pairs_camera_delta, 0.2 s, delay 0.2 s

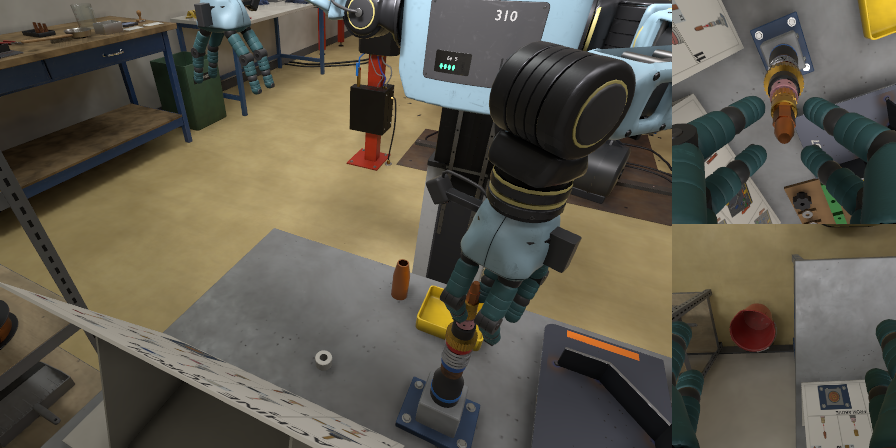R -185 -261 707, 1 81 59, 88 28 -39, 112, tips 19 -66 131, 19 66 131, -19 66 131, -19 -66 131. L 156 90 408, 1 81 59, 75 -40 53, 23, tips 18 20 131, 19 -20 131, -19 -20 131, -19 20 131. Base. Camera 554, 0 -81 -59

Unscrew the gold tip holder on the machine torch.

R: position x=+0 y=+0 z=+0 rotation rx=-0.1 ry=+0.0 rz=+0.0 thumb thumb_x=+0 thumb_y=+0 thumb_z=+0 index index_x=+0 index_y=+0 index_z=+0 middle middle_x=+0 middle_y=+0 middle_z=+0 ring ring_x=+0 ring_y=+0 ring_z=+0 | L: position x=+0 y=+0 z=+0 rotation rx=-0.1 ry=+0.2 rz=+0.1 grip=-11 thumb thumb_x=+0 thumb_y=-5 thumb_z=+0 index index_x=+0 index_y=+6 index_z=+0 middle middle_x=+0 middle_y=+5 middle_z=+0 ring ring_x=+0 ring_y=-5 ring_z=+0 | base forward=+0 left=+0 turn_left=+0.0
